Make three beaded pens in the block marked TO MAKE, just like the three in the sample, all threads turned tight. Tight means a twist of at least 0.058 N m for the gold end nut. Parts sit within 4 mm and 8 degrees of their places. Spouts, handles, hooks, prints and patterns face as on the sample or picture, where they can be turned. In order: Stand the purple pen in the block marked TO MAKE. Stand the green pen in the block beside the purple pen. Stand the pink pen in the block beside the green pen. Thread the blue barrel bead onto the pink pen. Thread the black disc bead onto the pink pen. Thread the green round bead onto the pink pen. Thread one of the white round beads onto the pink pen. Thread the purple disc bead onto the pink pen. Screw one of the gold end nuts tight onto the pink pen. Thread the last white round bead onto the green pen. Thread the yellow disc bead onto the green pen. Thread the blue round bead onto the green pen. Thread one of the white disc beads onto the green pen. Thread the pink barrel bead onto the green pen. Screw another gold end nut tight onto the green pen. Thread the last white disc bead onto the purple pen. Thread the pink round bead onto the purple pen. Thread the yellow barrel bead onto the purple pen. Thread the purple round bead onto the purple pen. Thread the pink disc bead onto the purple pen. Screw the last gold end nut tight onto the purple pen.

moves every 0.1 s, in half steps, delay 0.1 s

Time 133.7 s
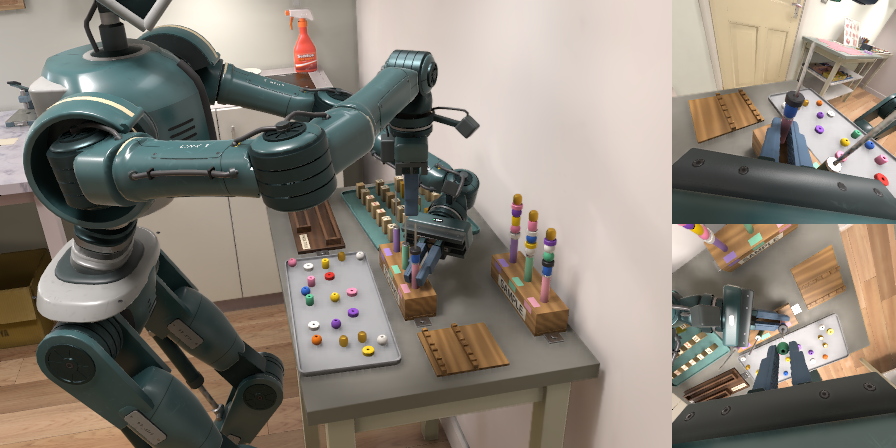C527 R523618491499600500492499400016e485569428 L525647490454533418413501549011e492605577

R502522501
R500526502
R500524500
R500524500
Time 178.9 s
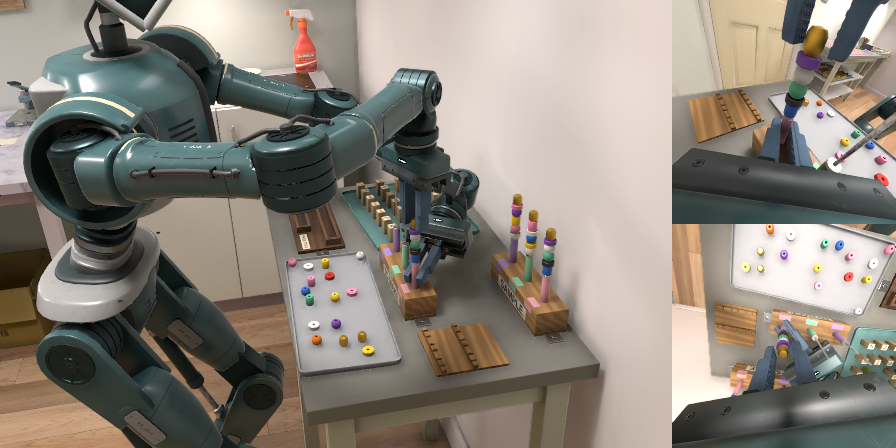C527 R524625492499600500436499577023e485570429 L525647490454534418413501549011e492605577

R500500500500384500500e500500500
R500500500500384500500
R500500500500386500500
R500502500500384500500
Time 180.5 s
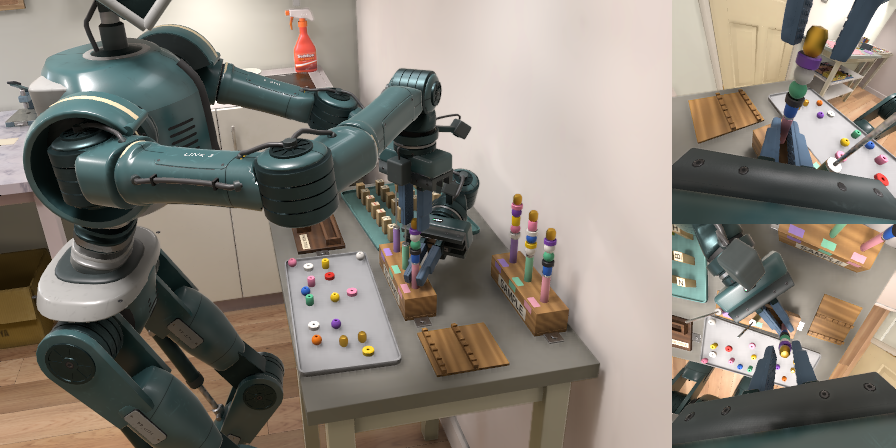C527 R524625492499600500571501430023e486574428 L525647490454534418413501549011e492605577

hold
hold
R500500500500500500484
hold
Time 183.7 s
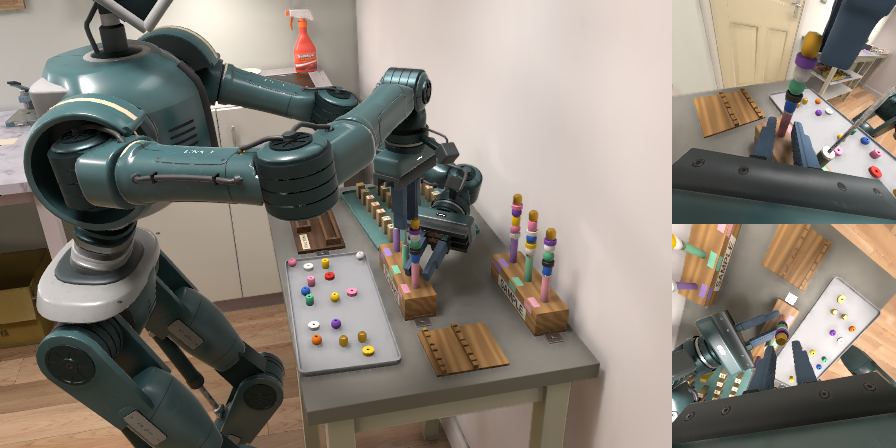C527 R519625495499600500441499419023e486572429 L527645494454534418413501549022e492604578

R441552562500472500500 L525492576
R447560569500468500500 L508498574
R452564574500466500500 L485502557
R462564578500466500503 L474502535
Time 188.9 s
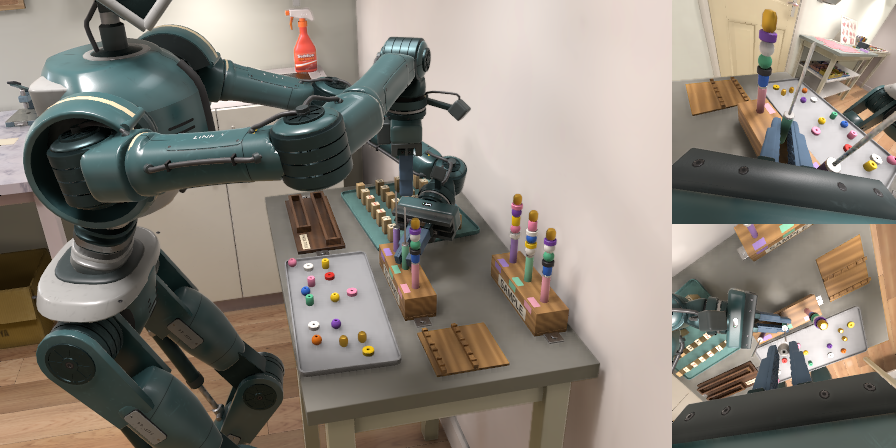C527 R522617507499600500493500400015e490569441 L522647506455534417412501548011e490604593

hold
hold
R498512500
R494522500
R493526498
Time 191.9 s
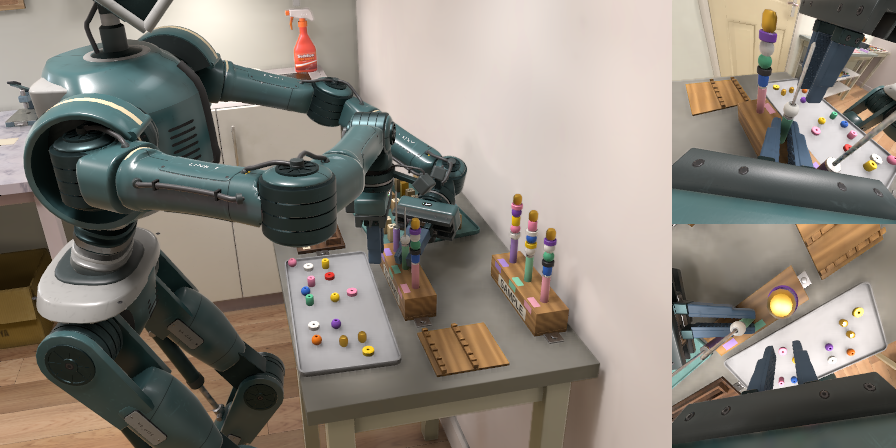C527 R507643495500600500480499402024e484581425 L522647506455534417412501548011e490604593

R477542401500530500500
R482540403500528500500
R490538412500522500500
R500532426500516500500
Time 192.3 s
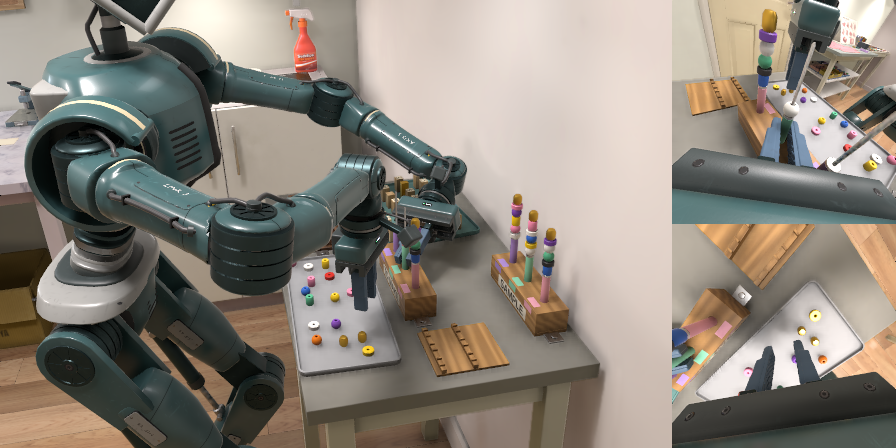C527 R502651475499600500459500409027e472584408 L522647506455534417413501548011e490604594

R504522448499512502500
R506514468498508500500
R504508484
R502504493500502500500
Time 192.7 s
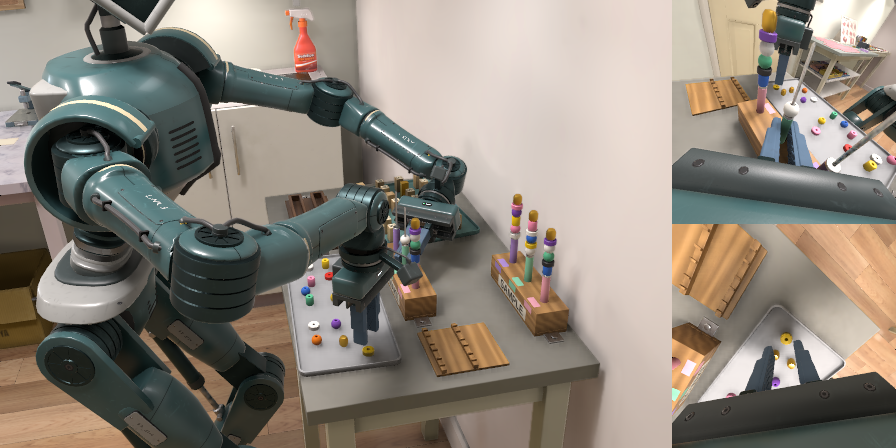C527 R502656463499600500451500413027e465586401 L522647506455534417413501548011e490604594

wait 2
R500500500
hold
R500502500
R500510500
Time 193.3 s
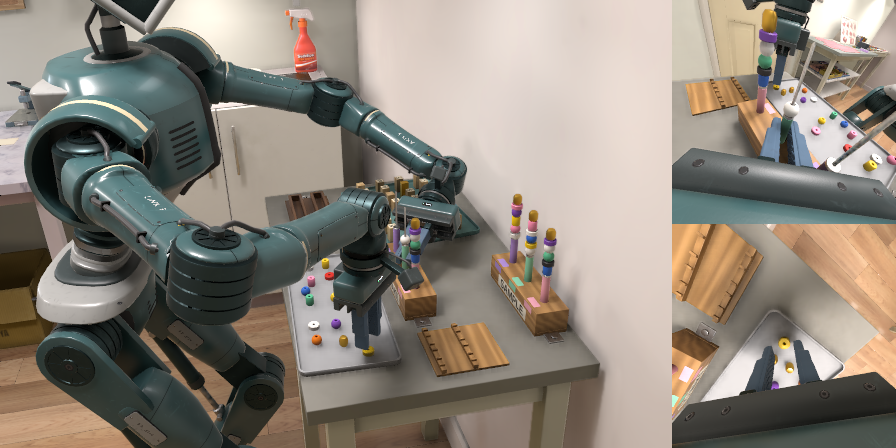C527 R503657462499600500450500413027e464586401 L522647506455534417413501548011e490604594

R498522500
R498526500
R500522500
R500516500
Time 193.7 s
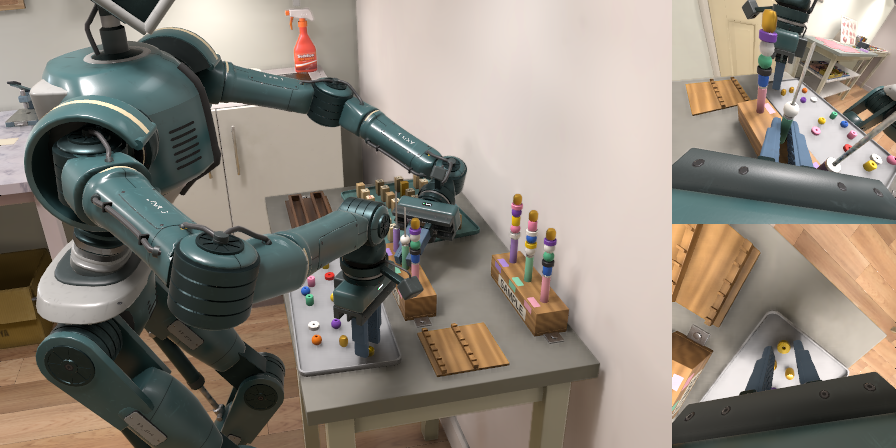C527 R502661462499600500450499413027e464588401 L522647506455534417413501548011e490604594

R500508500
hold
hold
R500500500500500500483
hold
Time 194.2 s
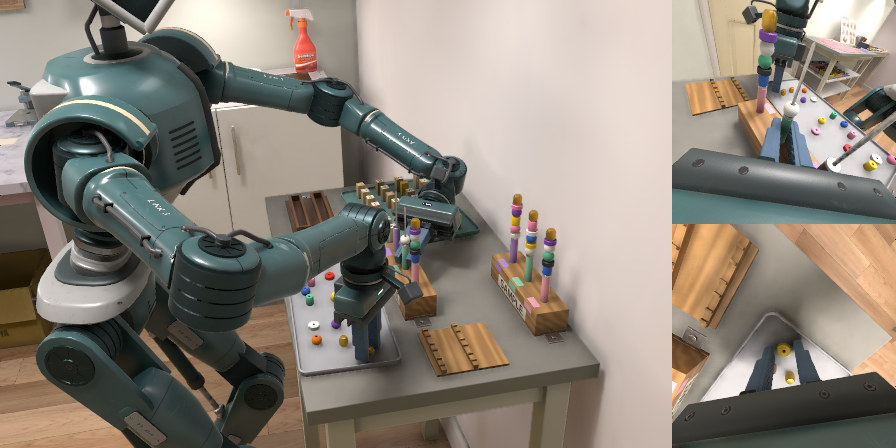C527 R502663462499600500450499413027e464589401 L522647506455534417413501548011e490604594

hold
hold
R500494500
R500482500
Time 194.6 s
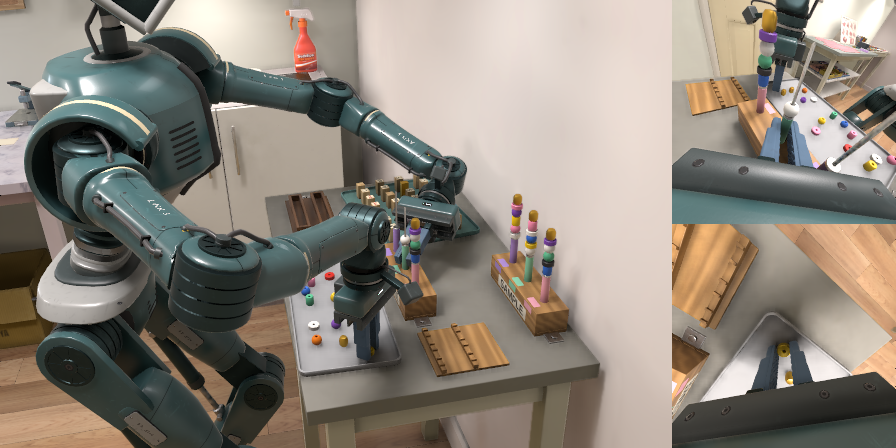C527 R502663462499600500450499413017e464589401 L522647506455534417413501548011e490604594

R501462512500496500500
R498442533500486500500
R501432553500478500500
R506430566500476500500
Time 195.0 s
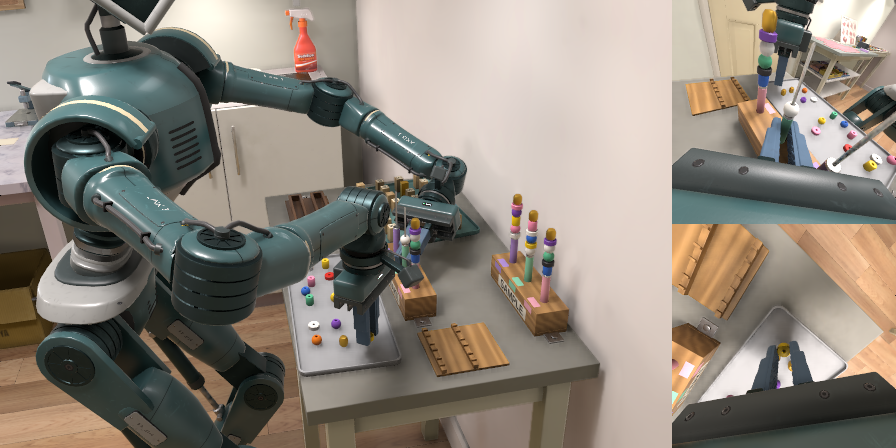C527 R502655465499600500454500411017e466586402 L522647506455534417413501548011e490604594

R514430575500474500500
R523430577500468500500
R529432577500466500500
R533434576500466500500e546460569
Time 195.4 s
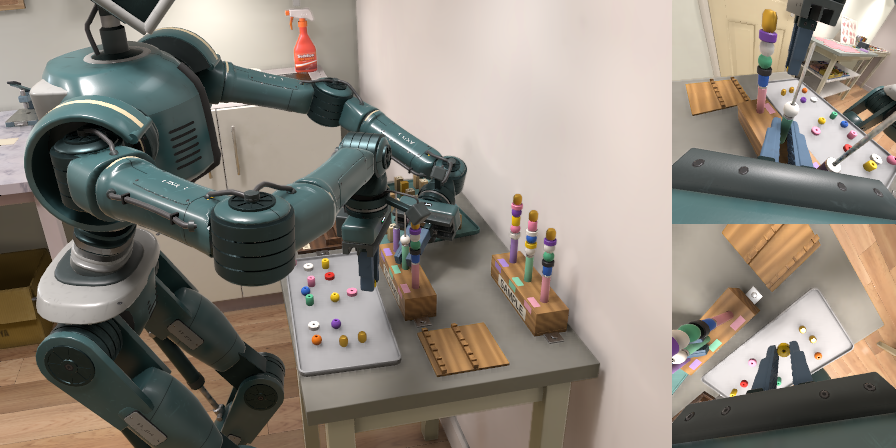C527 R506641480499600500473500404017e476581412 L522647506455534417413501548011e490604594

R537436575500472500500e544464576
R541438574500482500500e538466577
R544442569e530470573
R542450560
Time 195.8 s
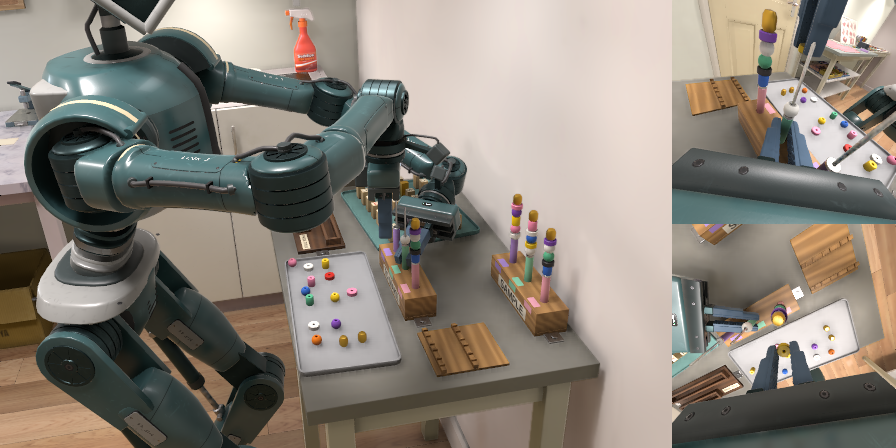C527 R514627496499600500492499400017e485573428 L522647506455534417412501548011e490604594

R533464543
R523478527
R514488515
R506494509
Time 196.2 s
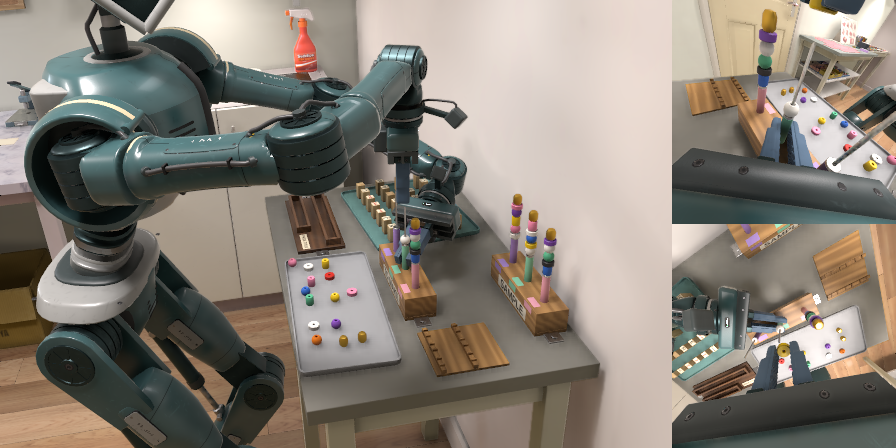C527 R521619505499600500493500400017e489569439 L522647506455534417413501548011e490604594

R503498503
hold
hold
hold
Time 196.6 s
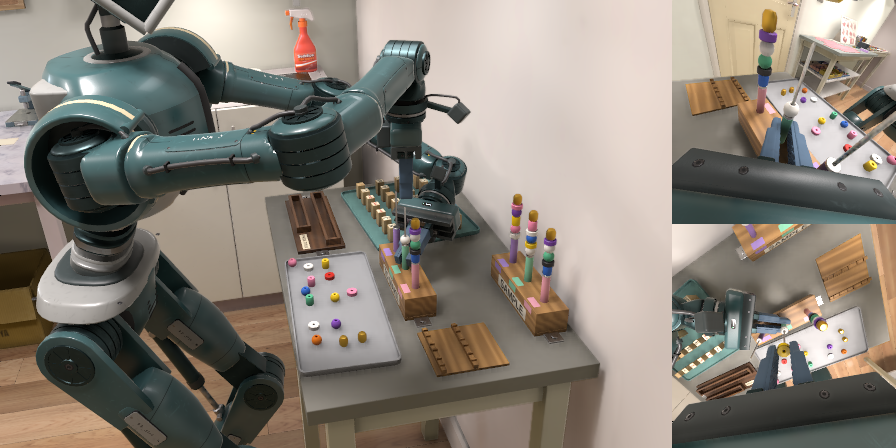C527 R522618507499600500493500400017e489569441 L522647506455534417413501548011e490604594

R498512500
R496524499
R496528499
R496526501
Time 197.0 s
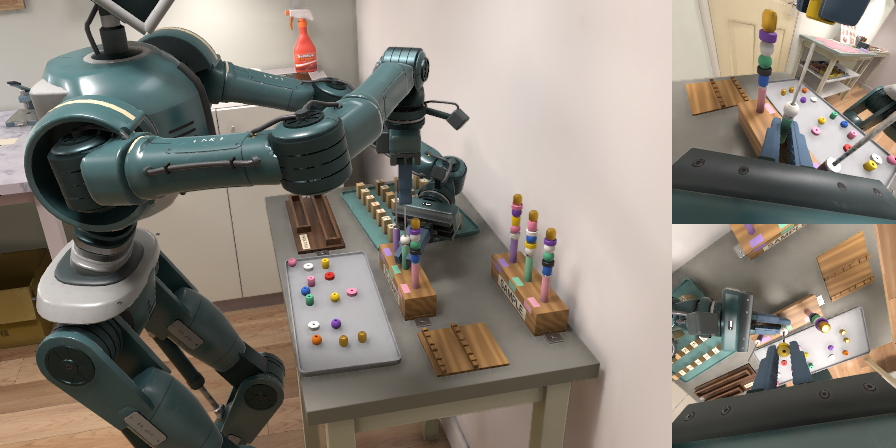C527 R521621506499600500493500400017e489570440 L522647506455534417413501548011e490604594

R498528500
R500532500
R500542500
R500552500
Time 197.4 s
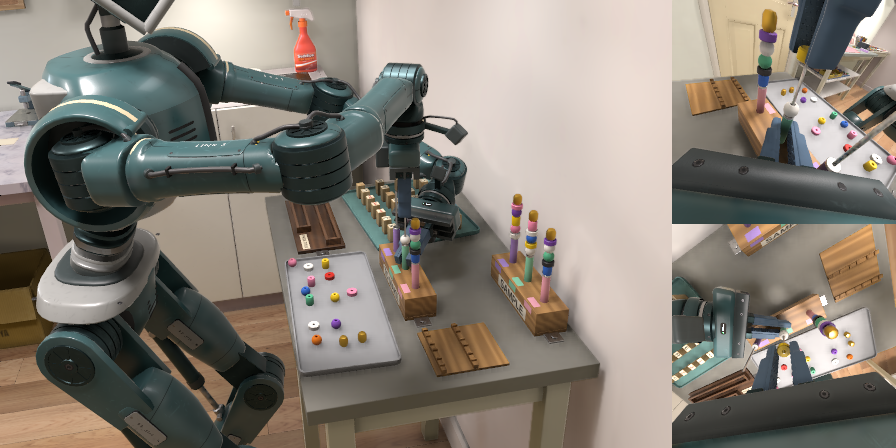C527 R521627507499600500493500400017e490573440 L522647506455534417412501548011e490604594

R500550500
R500538500
R500520502
hold
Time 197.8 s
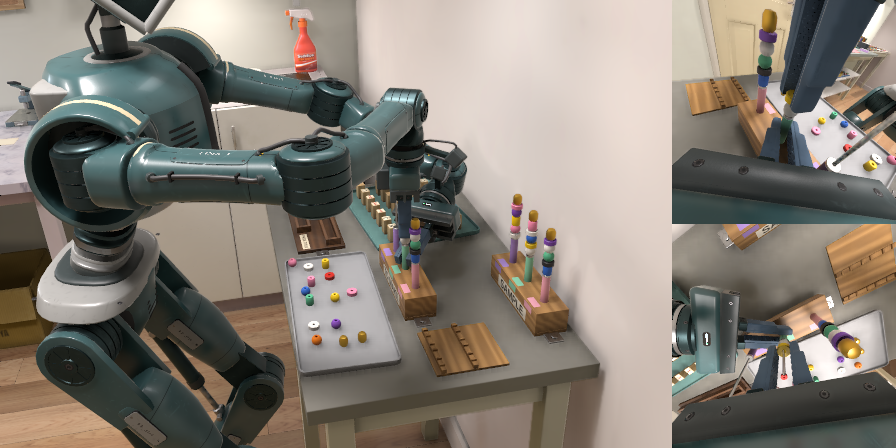C527 R521637507499600500493500400017e490578440 L522647506455534417413501548011e490604594

R500500500
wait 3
R500500500500498500510
hold
R500500500500500500500
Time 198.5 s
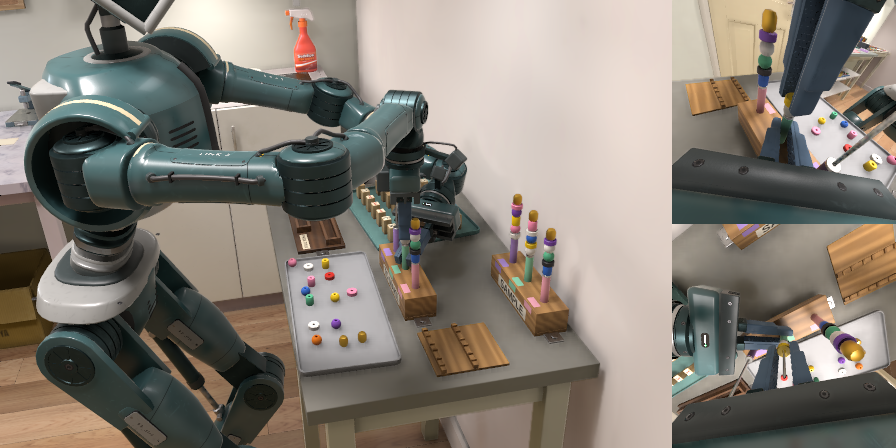C527 R521637507499600500493500400018e490578440 L522647506455534417413501548011e490604594

hold
R492498500
R480496501
R470500503500504500500
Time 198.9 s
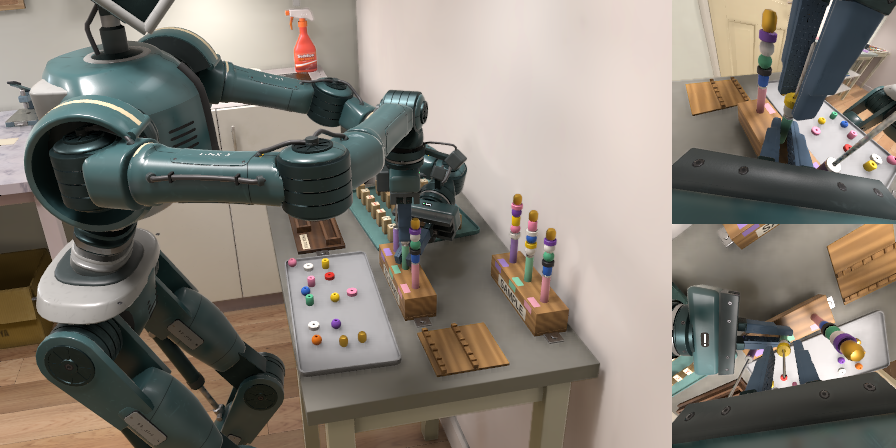C527 R521637507499600500493500400027e490578440 L522647506455534417413501548011e490604594

R466508502500514500500
R463520501500522500500
R463528499500528500500
R465530498500530500500
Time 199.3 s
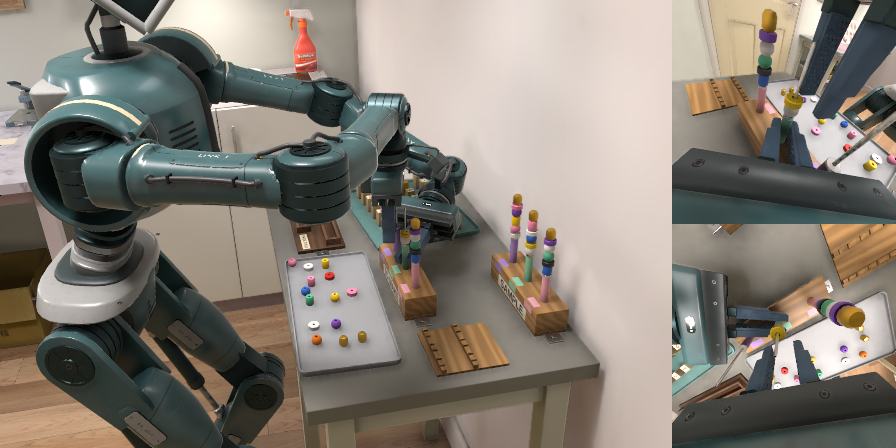C527 R514638507499600500485500401027e489579437 L522647506455534417413501548011e490604594

R469522499500532502500
R473518498500534502500
R473516498500536500500
R468518498500536500500
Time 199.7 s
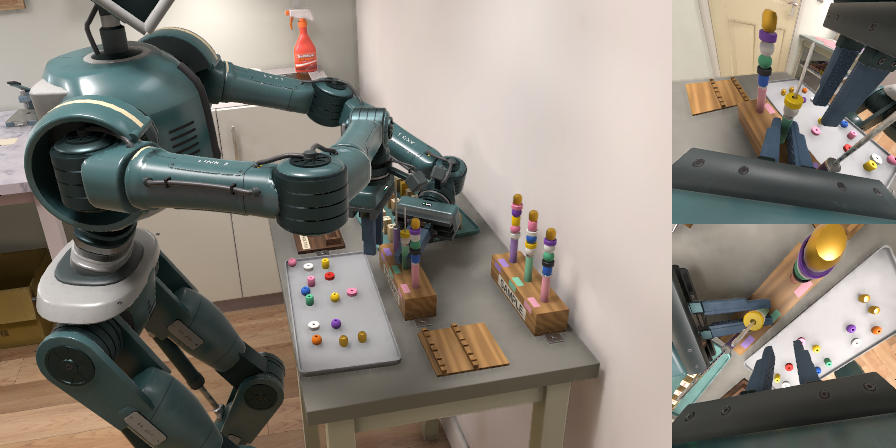C527 R507644507499600500462499408027e489582435 L522647506455534417413501548011e490604594

R465520498500536500500
R462520497500538500500
R462518497500538500500
R464518497500538500500
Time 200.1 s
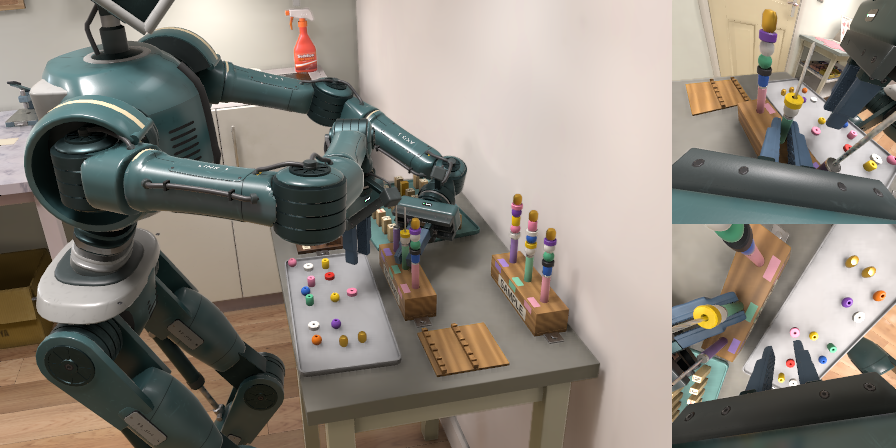C527 R500648507499600500439499421027e488584434 L522647506455534417413501548011e490604594

R464518497500538500500
R462518497500538500500e498506492
R460518496500536500500
R455516495500536500500
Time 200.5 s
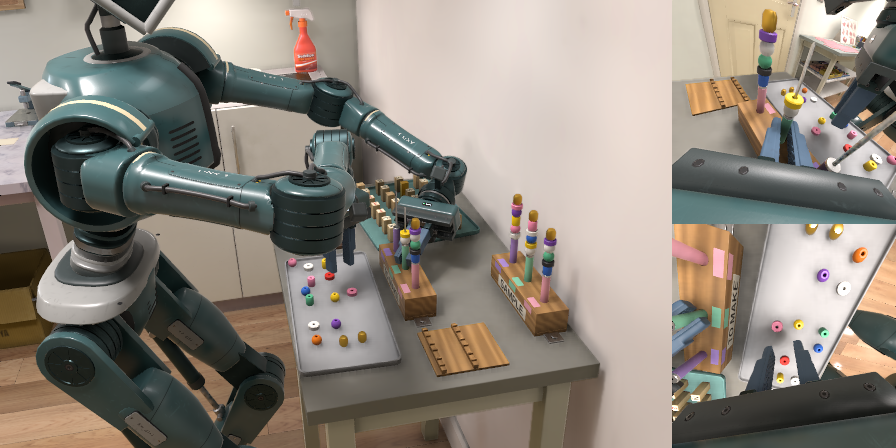C527 R492651506499600500419500441027e487586432 L522647506455534417413501548011e490604594

R455514495500538502500
R458516496500538502500
R462516495500536500500
R468512496500530500500
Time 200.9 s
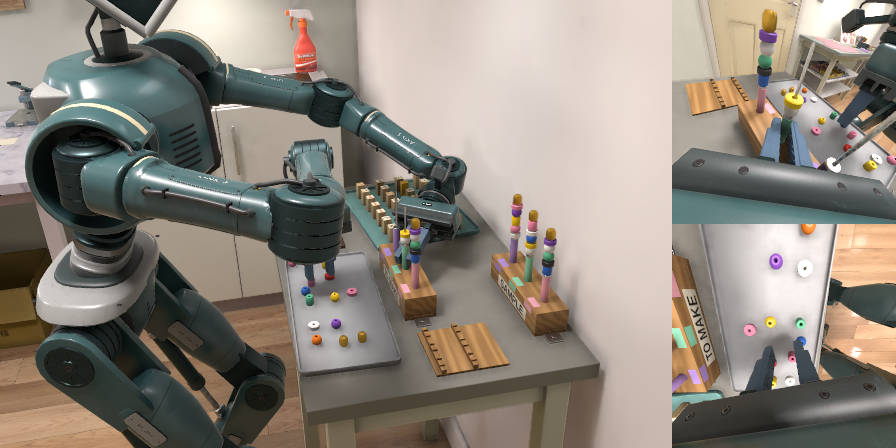C527 R483655505499600500406499465027e487589431 L522647506455534417412501548011e490605594

R477508498500520500500
R485504499500512500500
R492502500500506500500
R496500499500504500500
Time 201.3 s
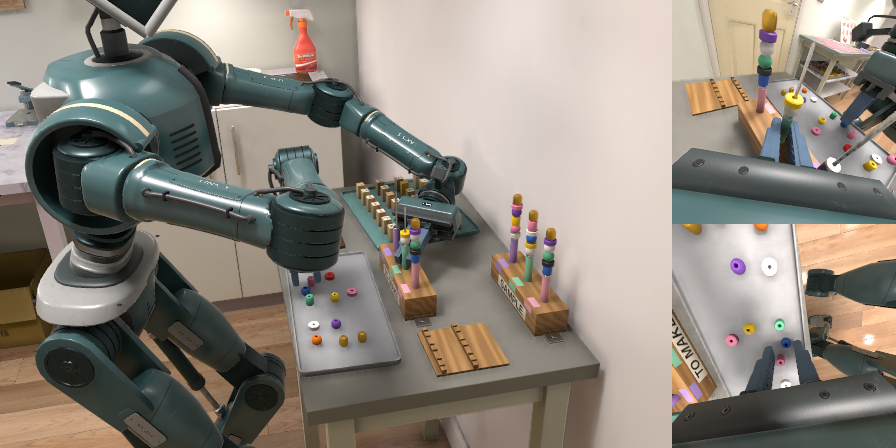C527 R477657504499600500402499481027e486591431 L522647506455534417412501548011e490605594

hold
R500500500
hold
hold
R500512500
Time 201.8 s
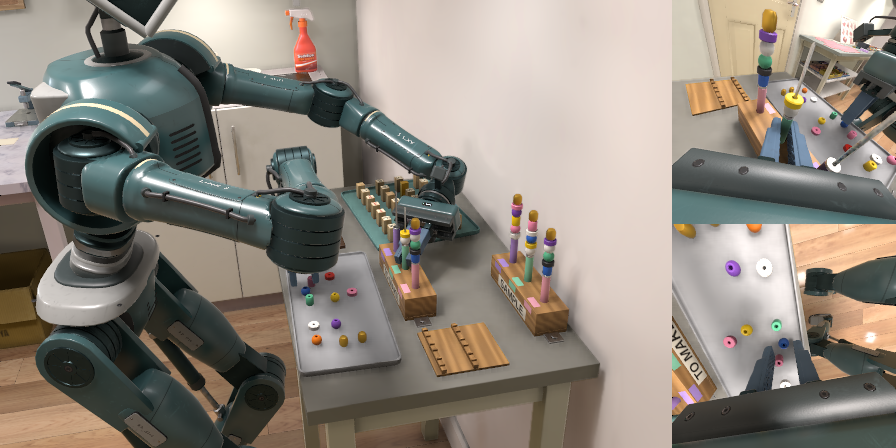C527 R477657504499600500402499483027e486591431 L522647506455534417413501548011e490605594

R500522500
R500526500
R500524500
R500516500
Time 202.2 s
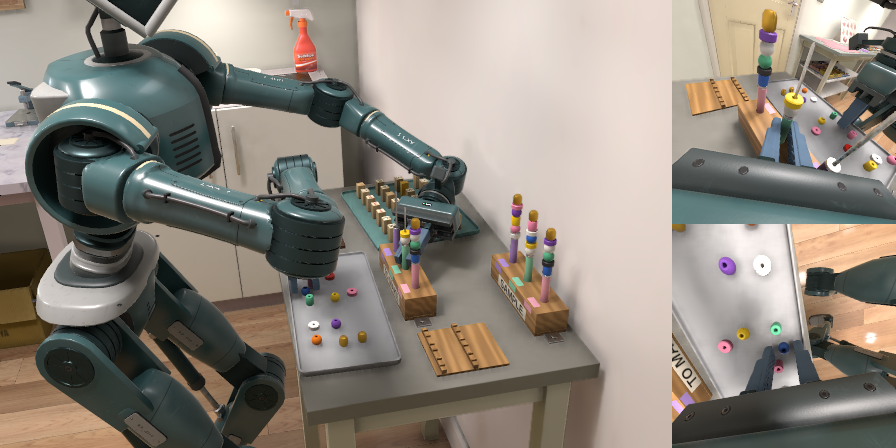C527 R477661504499600500402499483027e486593431 L522647506455534417413501548011e490605594

R500508500
R500504500
hold
hold
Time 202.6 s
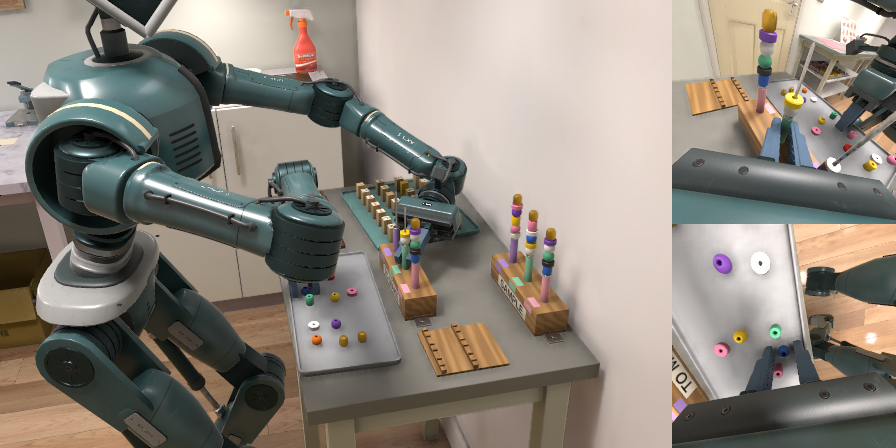C527 R477663504499600500402499483027e486595431 L522647506455534417413501548011e490605594

R500500500498500500482
hold
R500500500500500500500
hold
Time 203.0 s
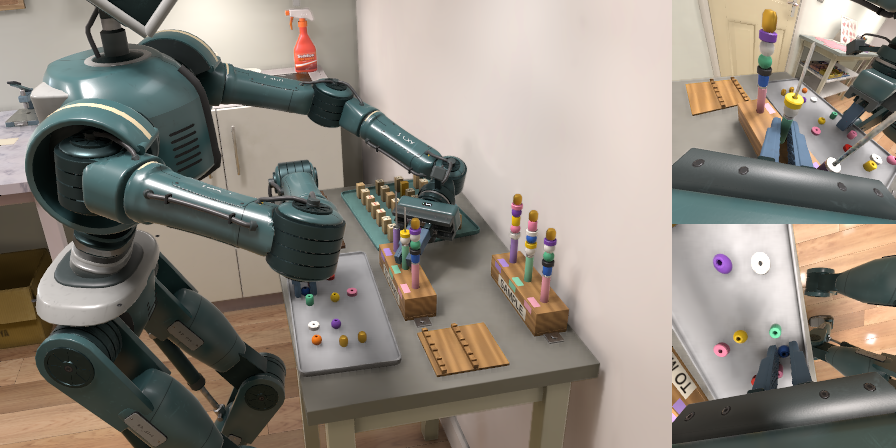C527 R477663504499600499402499483016e486595432 L522647506455534417413501548011e490605594

R500496500
R500484500
R504470501500498500504
R512452499500488500500
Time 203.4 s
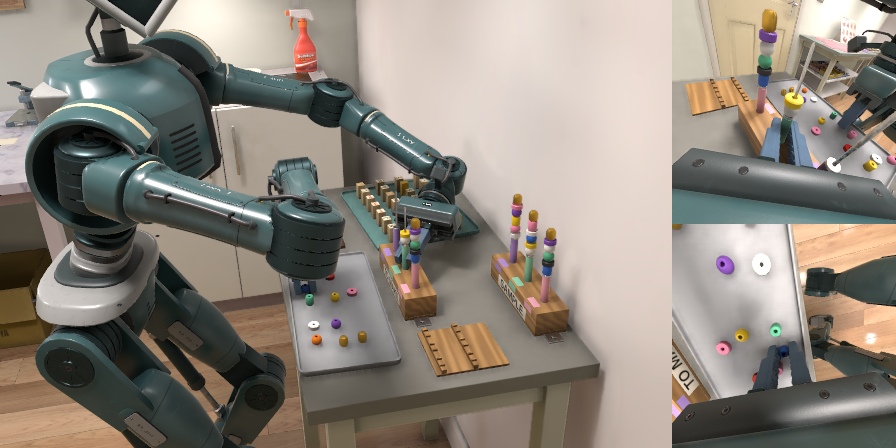C527 R477661504499600500402499482015e486594431 L522647506455534417413501548011e490605594

R524440498500478500500
R539434499500472500500
R549436500500468500500
R554442501500464500500
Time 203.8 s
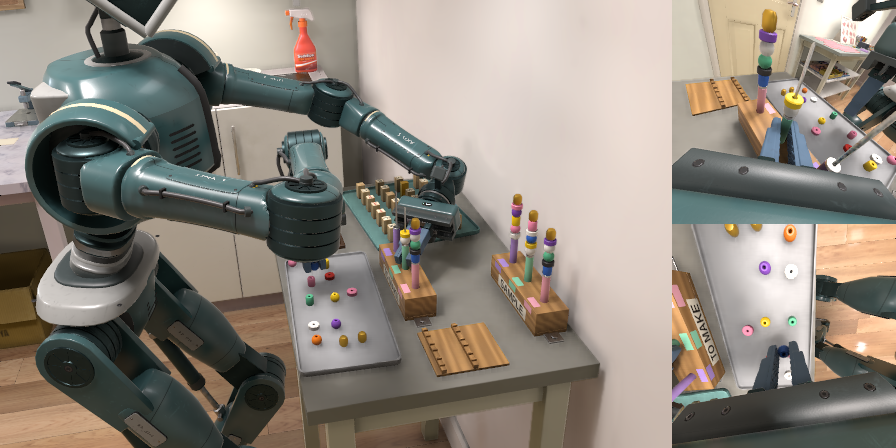C527 R483648504499600500406499467015e486587430 L522647506455534417412501548011e490605594

R552448502500462500500
R554450503500462500500
R559448504500460500500
R561450504500460500500
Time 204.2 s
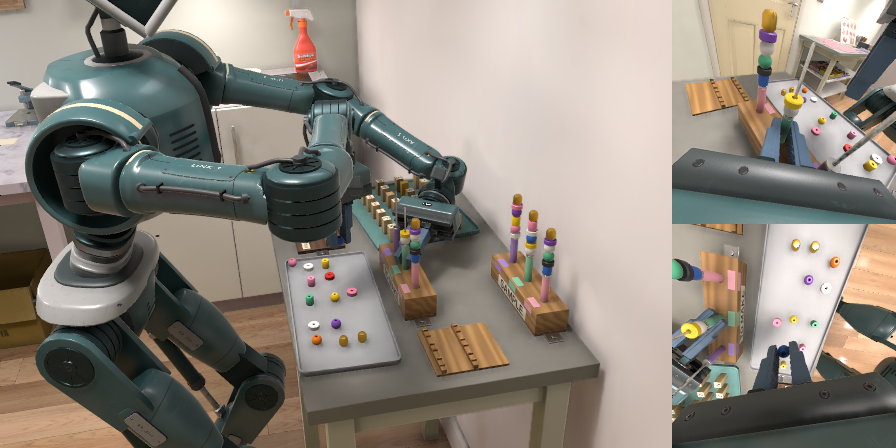C527 R495637504499600500418499442016e487580430 L522647506455534417412501548011e490605594

R559454504500462500500
R563452503500462498500
R569450505500462498500
R571452505500464500500
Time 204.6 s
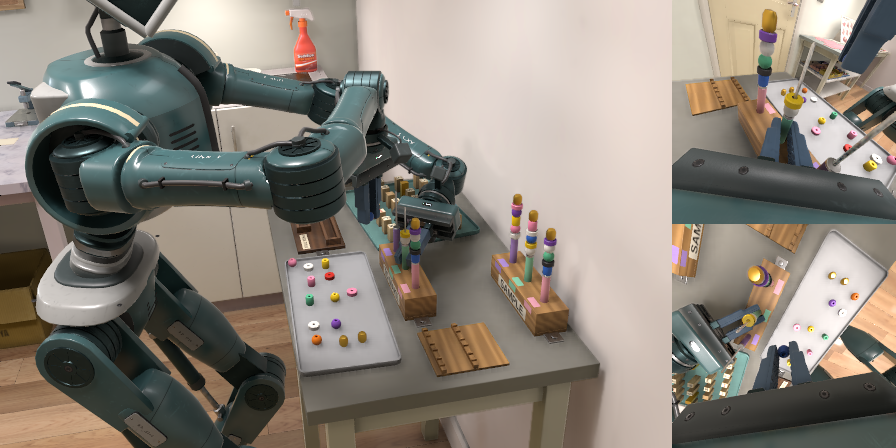C527 R508626505499600500438499422016e488576433 L522647506455534417412501548011e490605594

R565460506500466500500
R548470504500472498500
R532482502500482498500
R517490502500490500500
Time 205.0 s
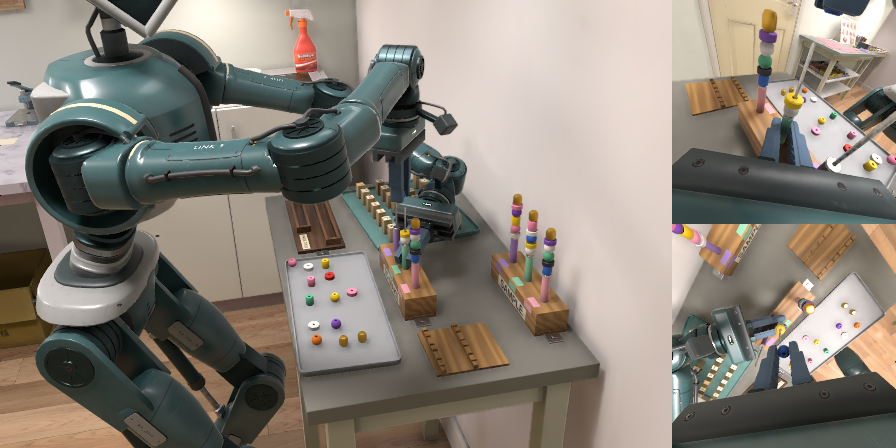C527 R520619506499600500457499410016e489572439 L522647506455534417413501548011e490605594

R509496502
hold
hold
hold
R498512500
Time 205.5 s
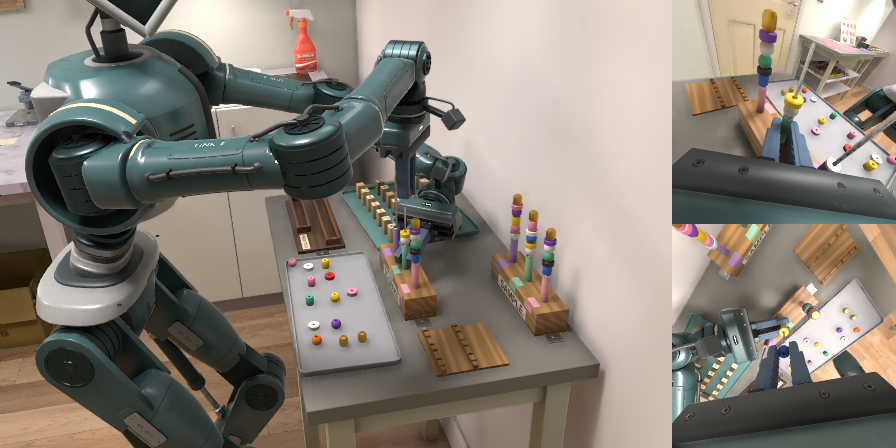C527 R522618506499600500460499409016e489572441 L522647506455534417413501548011e490605594

R496522501
R496526501
R498524500
R498524500
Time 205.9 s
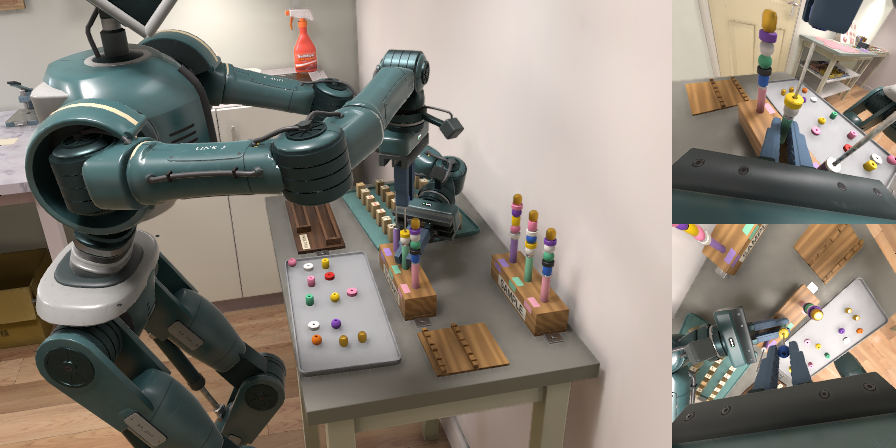C527 R521622507499600500459499409016e490573440 L522647506455534417413501548011e490605594

R498526500
R500536500
R500546500
R500546500
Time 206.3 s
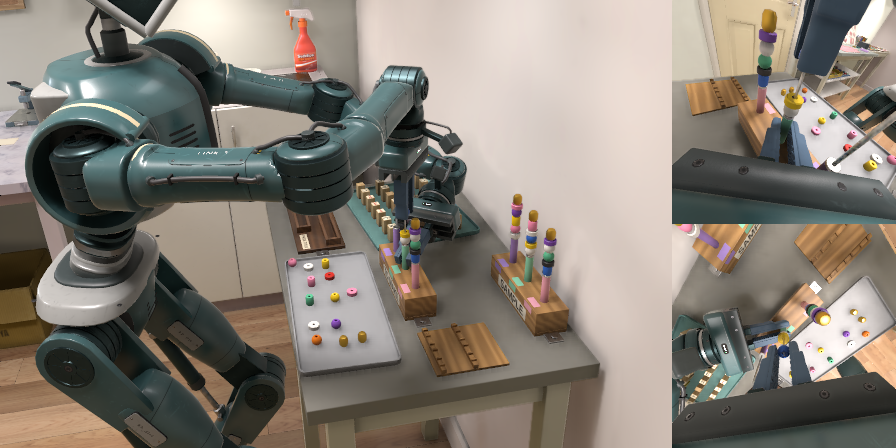C527 R521629507499600500459499409016e490576440 L522647506455534417413501548011e490605594

R500534502
R500518500
hold
hold
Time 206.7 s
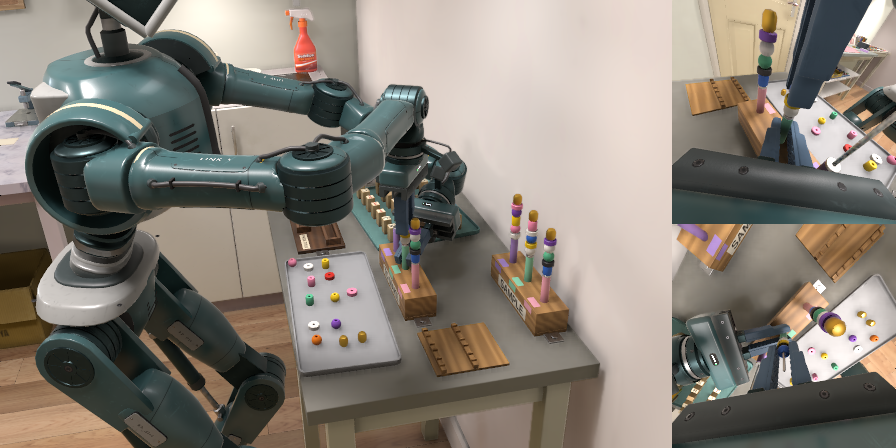C527 R521635507498600500459499409016e490580440 L522647506455534417413501548011e490605594

hold
R500500502500498500510
R500500502500500500509
R500500500
hold
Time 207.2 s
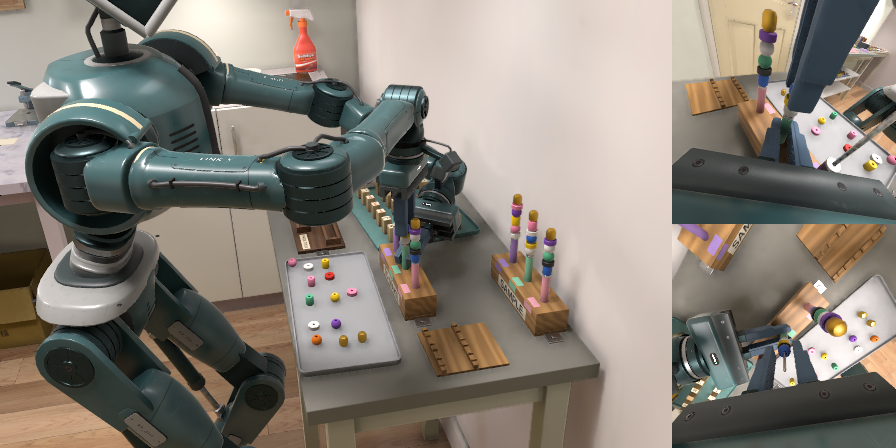C527 R521635507498600500459499409024e490580440 L522647506455534417413501548011e490605594

R494498501
R483496506
R464500513500496498500
R441510519500492500500
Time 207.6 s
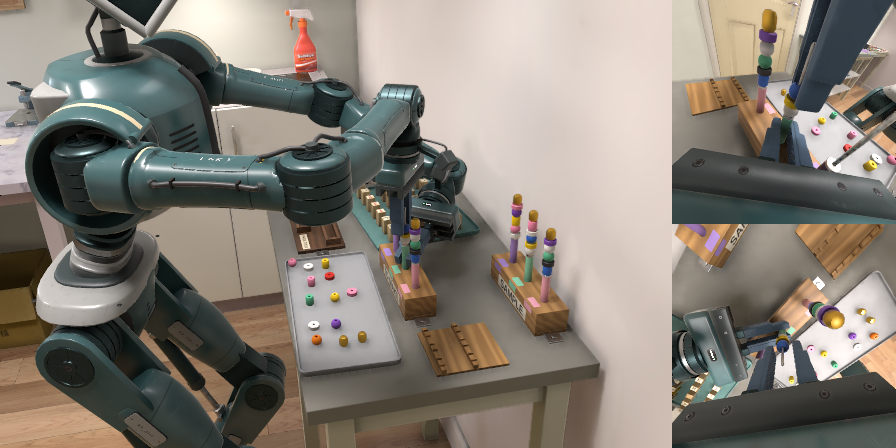C527 R519635508499600500459499409025e490580440 L522647506455534417413501548011e490605594

R423522521500488500500e499504496
R413532522500484500500e500506502
R411540524500482500500
R413546530500480502500
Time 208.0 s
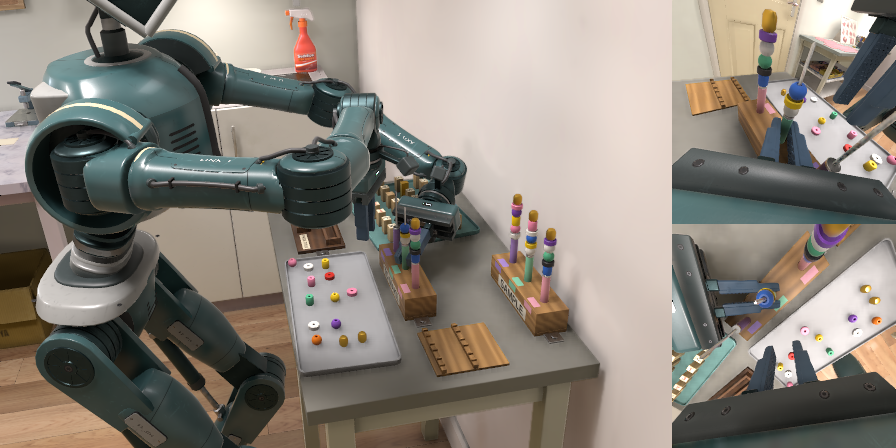C527 R502640512500600500469500405025e490581439 L522647506455534417413501548011e490605594

R416548533500478502503
R418548537500478500500
R429548536500480500500
R445544534500484500500
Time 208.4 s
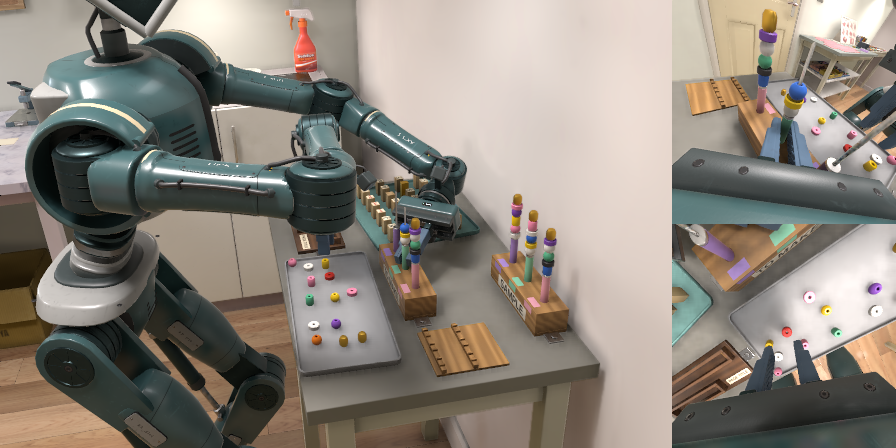C527 R485650520499600500484499401028e491586445 L522647506455534417413501548011e490605594

R464534530500490500500
R479522522500494500500
R490512511500496502500
R497508505
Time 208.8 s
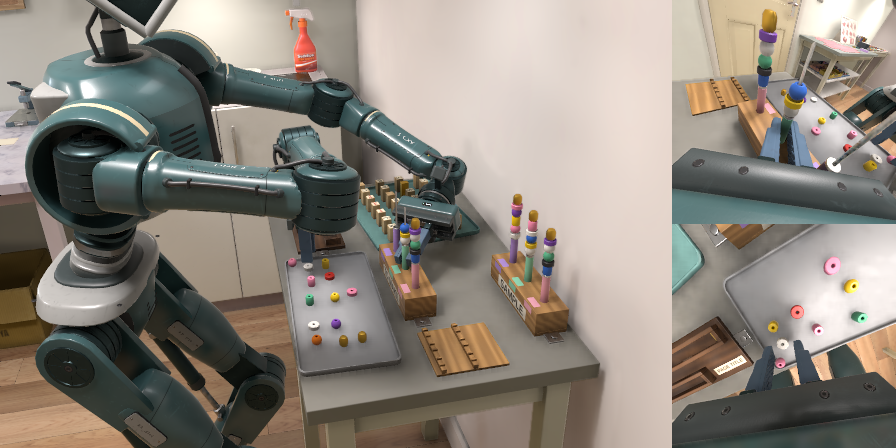C527 R478656525499600499491499400028e492591453 L522647506455534417413501548011e490605594

R499504502
hold
hold
R498512500
R498522500
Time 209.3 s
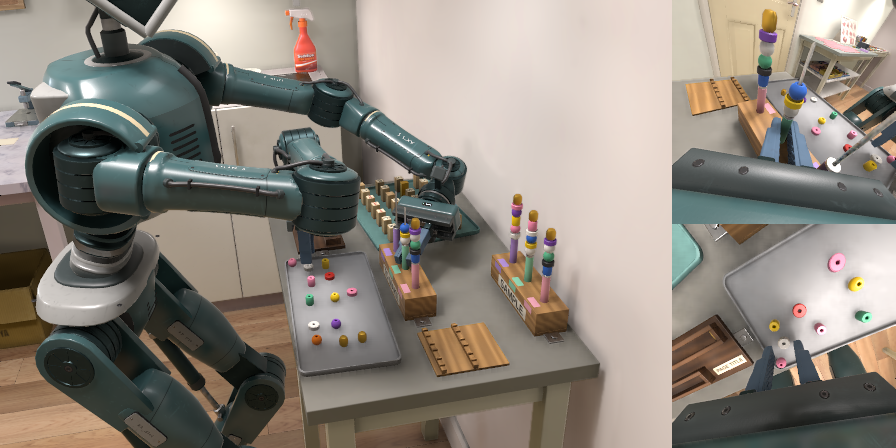C527 R478657525499600499492499400028e492592453 L522647506455534417413501548011e490605594

R500526500
R500522500
R500516500
R500508500
